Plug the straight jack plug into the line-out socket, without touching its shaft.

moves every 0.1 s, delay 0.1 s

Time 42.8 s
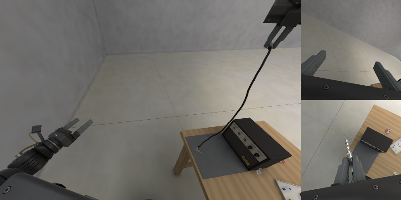C541 R609525352526592530574500433010e587480271 L416605335540507591587466464110e376617212

R539536476499514501500
R528545480499511501500
R518551485498509501500
R508555490498508502500
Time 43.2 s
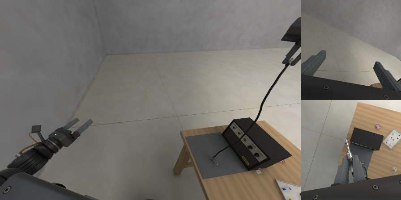C540 R625539343530592523560501420010e603483265 L416604335540507591587467464110e376617212

R501558493499509502500
R498559494499509502500e524522506
R498559494499508502500e520523508
R498558494499508503500e520527511
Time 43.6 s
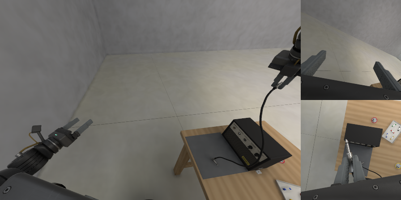C541 R627561339531593518550500413010e615492266 L416605335540507591587466464110e376617212

R498557495500508503500
R498558495499508502500
R498559495499508502500
R497559495499508502500
